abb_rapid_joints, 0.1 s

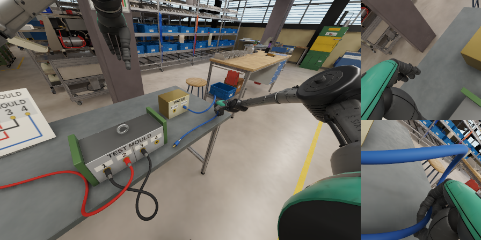R joints -64 132 22 64 155 2 -23, 664 -501 859, 28 -6 -96, 95 -12 28, 0, tips 17 40 106, 20 48 107, 6 45 63, -10 43 56, -22 42 51. L joints 109 4 -62 59 55 -97 47, 613 -21 1209, 0 0 -100, -100 0 0, 96, tips 15 12 123, 21 -106 124, 4 -106 125, -13 -107 122, -28 -104 102. Torso joints 248. Base. Camera 137 -32 1313, 73 -29 -62, -34 -94 4
T_ROB_R: MoveAbsJ [-64.4,131.6,21.5,64.2,154.7,2.2,-22.7], vmax, fine, tool0;
T_ROB_R: g_MoveTo 0.0;
T_ROB_R: Set_thumb [16.7,40.1,106.1];
T_ROB_R: Set_index [19.7,48.0,107.4];
T_ROB_R: Set_middle [6.1,45.0,62.7];
T_ROB_R: Set_ring [-10.2,43.3,56.0];
T_ROB_R: Set_little [-21.8,41.8,50.9];
T_ROB_L: MoveAbsJ [108.6,4.2,-62.1,59.4,55.1,-97.2,46.6], vmax, fine, tool0;
T_ROB_L: g_MoveTo 96.0;
T_ROB_L: Set_thumb [15.1,12.0,123.1];
T_ROB_L: Set_index [21.1,-105.7,124.2];
T_ROB_L: Set_middle [4.0,-106.2,125.3];
T_ROB_L: Set_ring [-12.5,-106.9,121.5];
T_ROB_L: Set_little [-28.1,-104.4,102.2];
Set_torso [248.3];
Set_base [0.0,0.0,0.0];

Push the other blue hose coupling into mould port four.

T_ROB_R: MoveAbsJ [-65.7,136.6,17.3,65.0,158.7,13.5,-20.6], vmax, fine, tool0;
T_ROB_R: Set_thumb [21.1,60.8,90.8];
T_ROB_R: Set_index [24.9,28.9,90.0];
T_ROB_R: Set_middle [6.1,45.0,62.6];
T_ROB_R: Set_ring [-10.7,42.8,55.3];
T_ROB_R: Set_little [-21.4,41.5,51.2];
T_ROB_L: MoveAbsJ [108.6,4.2,-62.1,59.4,55.0,-97.1,46.6], vmax, fine, tool0;
